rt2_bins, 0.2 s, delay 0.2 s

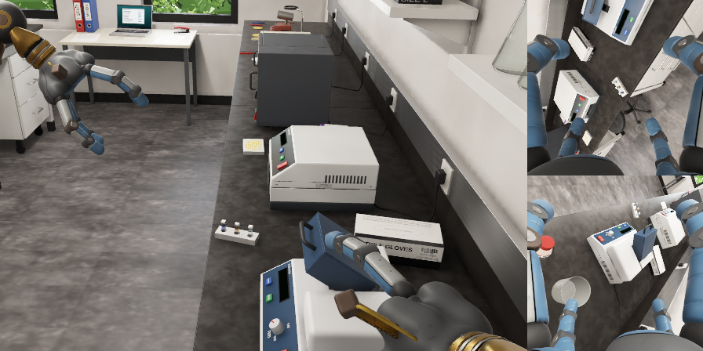R 522 -270 1360, 33 77 -54, 94 -34 8, 195, tips 0 -110 179, 109 0 179, 0 109 179, -109 0 179. L 639 449 1381, 51 -49 -71, -83 -49 -25, 162, tips 0 93 179, 89 0 179, 0 -89 179, -89 0 179. Camera 112 -500 1795, 64 62 -46, 71 -71 3

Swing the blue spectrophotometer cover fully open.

0 128 128 128 128 128 128 0 128 128 128 128 128 128 128 128 128 128 128 128 139 107 124 149 134 129 80 128 124 128 122 128 128 128 133 128 133 128 128
